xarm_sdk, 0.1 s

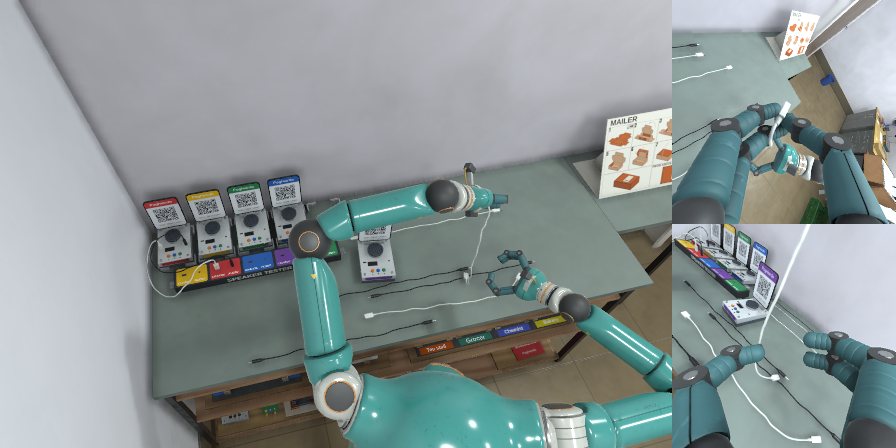R 506 -143 238, 60 74 -30, 78 -45 43, 38, tips 0 -28 130, 12 27 131, -12 27 131. L 544 -91 475, 51 -65 -56, -30 -75 59, 0, tips 0 5 144, 12 -11 147, -12 -1 145. Base. Camera -253 173 1388, 59 10 -80, 16 -99 -1
right.set_servo_cartesian([506.3, -143.3, 238.1, 125.1, -58.4, 110.4])
right.set_gripper_position(254)
right.move_thumb(0.0, -27.9, 129.8)
right.move_index(11.5, 26.6, 130.6)
right.move_middle(-11.5, 27.1, 130.8)
left.set_servo_cartesian([543.5, -90.8, 474.5, 133.4, -35.1, 9.3])
left.set_gripper_position(0)
left.move_thumb(0.0, 4.7, 144.3)
left.move_index(11.5, -10.9, 147.0)
left.move_middle(-11.5, -1.1, 144.6)
base.move(0.0, 0.0, 0.0)

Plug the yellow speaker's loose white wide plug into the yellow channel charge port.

right.set_servo_cartesian([508.0, -136.5, 239.7, 124.1, -63.9, 108.7])
right.move_thumb(0.0, -28.0, 129.8)
right.move_index(11.5, 26.7, 130.5)
right.move_middle(-11.5, 27.2, 130.7)
left.set_servo_cartesian([560.0, -88.1, 524.3, 130.5, -40.7, 11.1])
left.set_gripper_position(3)
left.move_thumb(0.0, -7.1, 137.8)
left.move_index(11.5, 2.2, 141.8)
left.move_middle(-11.5, 4.4, 141.7)
base.move(-0.1, 0.2, 0.0)
